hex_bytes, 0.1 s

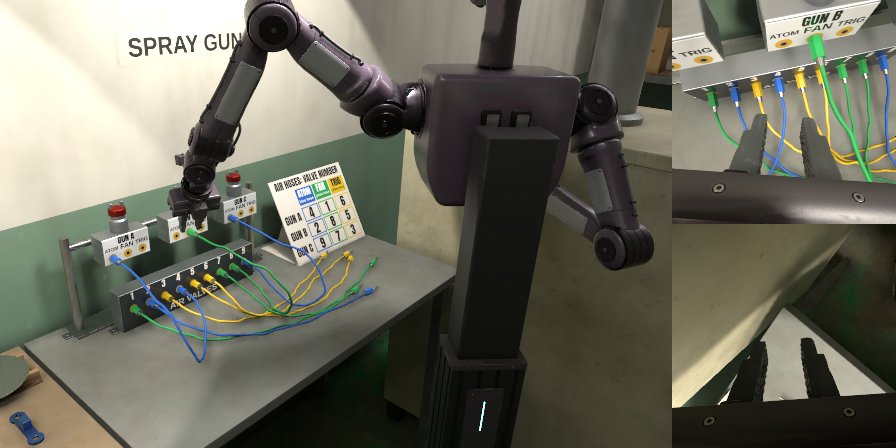R 484 631 1497, -9 89 44, -5 44 -90, 28. L -339 556 1253, -26 87 42, 85 0 53, 28. Base. Camera 846, 1 40 92, 100 -3 0

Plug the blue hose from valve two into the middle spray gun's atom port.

8058027FF800800800BE08439308267A97F6888BE0800800800
